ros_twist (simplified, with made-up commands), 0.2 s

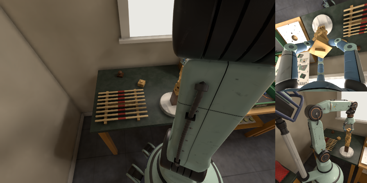R 103 -336 361, -4 -1 -100, 100 1 -4, 47, tips 0 -29 145, 29 15 146, -29 15 146. Base. Head -52 51. Camera 22 150 682, 39 -49 -78, -79 -62 0

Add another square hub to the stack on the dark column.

twist: {linear: {x: 0.000, y: -0.002, z: -0.042}, angular: {x: 0.00, y: 0.00, z: 0.00}}
gripper: {position: 0.032}
thumb: {thumb_x: 0.000, thumb_y: 0.000, thumb_z: 0.000}
index: {index_x: 0.000, index_y: 0.000, index_z: 0.000}
middle: {middle_x: 0.000, middle_y: 0.000, middle_z: 0.000}
cmd_vel: {linear: {x: 0.000, y: 0.000}, angular: {z: 0.00}}
head: {pan: 0.00, tilt: 0.00}
